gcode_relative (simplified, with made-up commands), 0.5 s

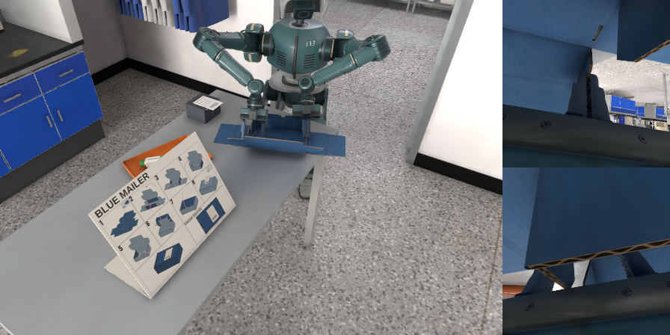R 519 -126 18, 49 2 -87, -4 100 0, 70. L 539 98 71, 69 11 -71, -10 99 6, 3. Base. Camera 1785 124 964, -74 -15 -66, -20 98 0

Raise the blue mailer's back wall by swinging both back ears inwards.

T2 G91 G1 X-22.5 Y-11.1 Z-24.6 A-3.8 B5.6 C10.4 S0.0
